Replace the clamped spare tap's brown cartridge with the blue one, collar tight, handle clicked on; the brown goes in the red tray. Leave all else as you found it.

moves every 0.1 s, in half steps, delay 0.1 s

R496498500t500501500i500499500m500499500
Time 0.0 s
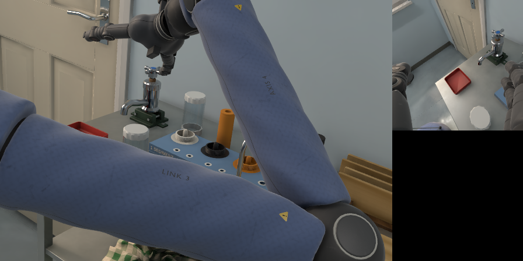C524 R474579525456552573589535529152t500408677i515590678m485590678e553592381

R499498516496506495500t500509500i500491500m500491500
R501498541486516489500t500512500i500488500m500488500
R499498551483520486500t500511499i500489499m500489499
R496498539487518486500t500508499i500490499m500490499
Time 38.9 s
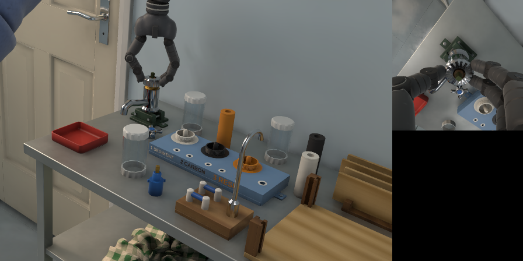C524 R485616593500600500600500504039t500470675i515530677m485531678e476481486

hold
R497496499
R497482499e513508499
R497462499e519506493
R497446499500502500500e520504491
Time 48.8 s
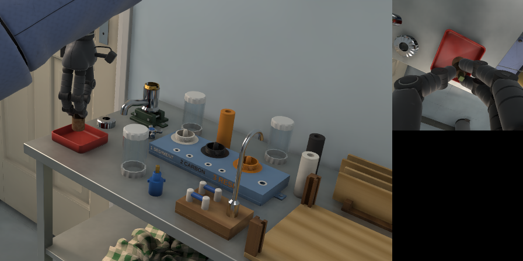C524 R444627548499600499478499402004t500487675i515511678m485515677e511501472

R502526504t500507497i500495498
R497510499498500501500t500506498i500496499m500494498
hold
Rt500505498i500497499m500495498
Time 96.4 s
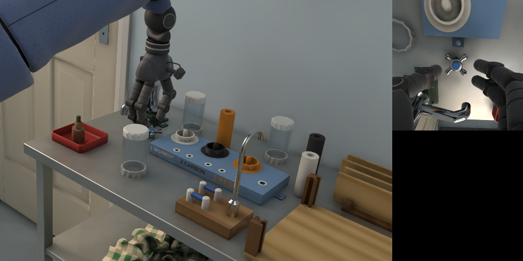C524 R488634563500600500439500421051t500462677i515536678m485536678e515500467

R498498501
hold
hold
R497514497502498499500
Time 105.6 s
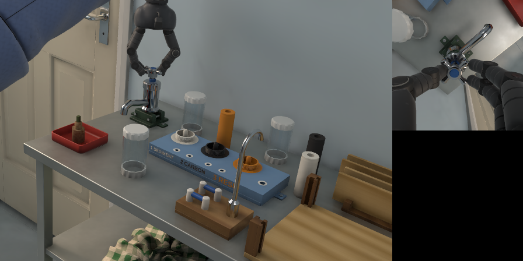C524 R484610592500600500401500489033t500471677i515527678m485527678e497499485

R497496499
R497492499
R497490499
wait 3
R497496499t500504499i500497499m500497499
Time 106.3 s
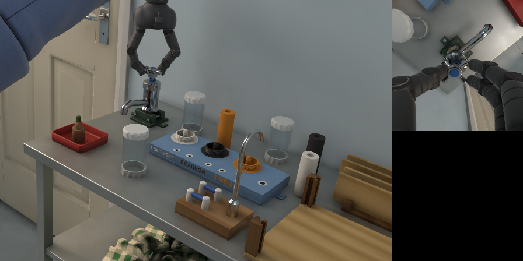C524 R484609592500600500401500489032t500472676i515527678m485527678e497499485

R497498499500498500500t500499500i500499500m500499500
R497498499t500498500i500502500m500502500
R497494499t500497500i500503500m500503500
R497476499t500496500i500504500m500504500
R497454497504500498500t500492500i500508500m500508500
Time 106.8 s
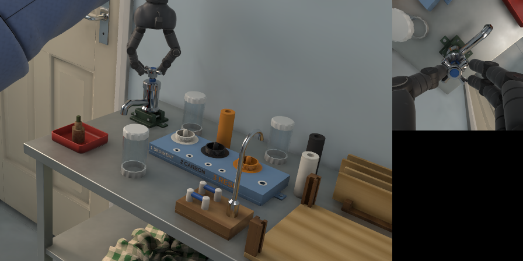C524 R484609592500600500401500488036t500470676i515529678m485529678e497499484

R495432489521500493500t500485500i500515500m500515500e524452443
R494418478540500486500t500487500i500514500e557440399
R490422465552502483500i500509500m500509500e577454376
R485442454556500483500e581474375
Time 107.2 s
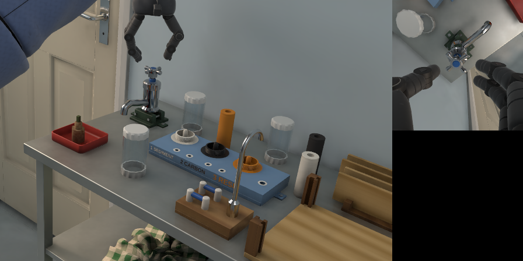C524 R484596591506599515401508489063t500457676i515542678m485542678e503489472

R483458448556500483500
R482468447551500485500
R480478447539500489500
R483488457523500494500
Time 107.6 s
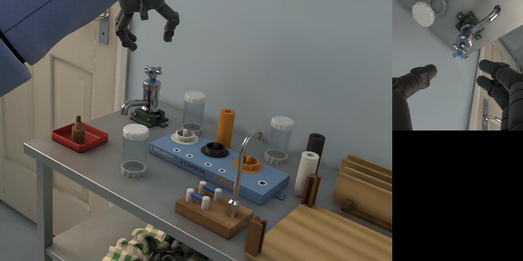C524 R481586581518583552403524496069t500454676i515545678m485545678e517484446

R490494478510500498500
hold
hold
hold
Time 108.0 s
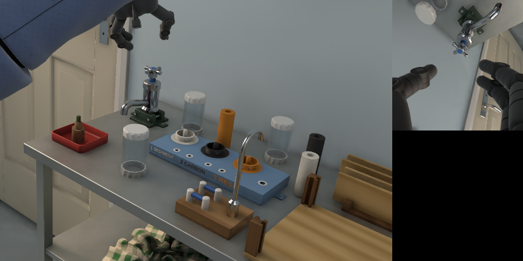C524 R479585575521576561404527499069t500454676i515545678m485545678e521484440

R497496499
hold
hold
hold
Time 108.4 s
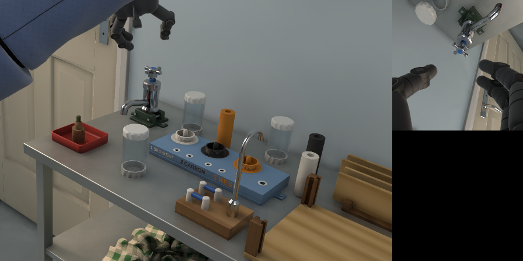C524 R480585575521577561404527499069t500454676i515545678m485545678e521484440

hold
hold
hold
hold
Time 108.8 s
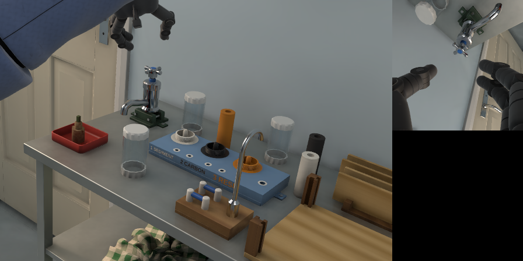C524 R480585575521577561404527499069t500454676i515545678m485545678e521484440

hold
hold
hold
hold
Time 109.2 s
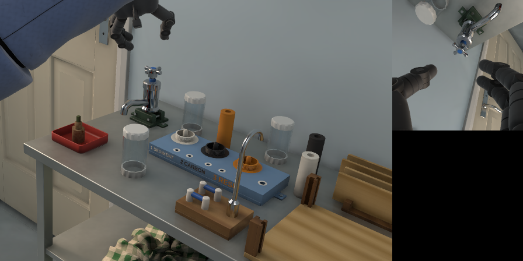C524 R479585575521577561404527499069t500454676i515545678m485545678e521484440

done
